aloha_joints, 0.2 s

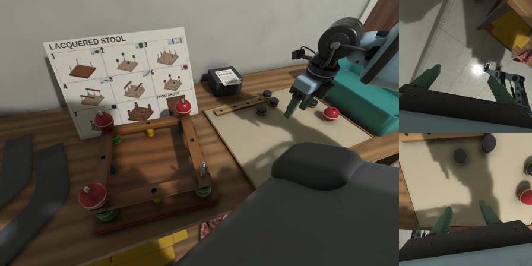R joints 121 104 -87 116 -89 90 17, 339 -548 113, 8 0 -100, -9 -100 0, 62. L joints -16 72 69 118 89 -115 12, 303 548 156, 0 0 -100, 0 -100 0, 110. Torso joints 367. Base. Head -39 47. Camera 190 -50 468, 53 -43 -73, -63 -78 0
[-0.278, 1.255, 1.202, 2.060, 1.546, -2.001, 0.213, 1.00, 2.111, 1.823, -1.512, 2.032, -1.559, 1.565, 0.302, 0.57, 0.367, 0.000, 0.000, 0.000, -0.679, 0.819]

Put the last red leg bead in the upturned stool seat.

[-0.278, 1.255, 1.202, 2.061, 1.546, -2.002, 0.213, 1.00, 2.068, 1.859, -1.509, 1.895, -1.561, 1.553, 0.164, 0.57, 0.367, 0.000, 0.000, 0.000, -0.678, 0.819]
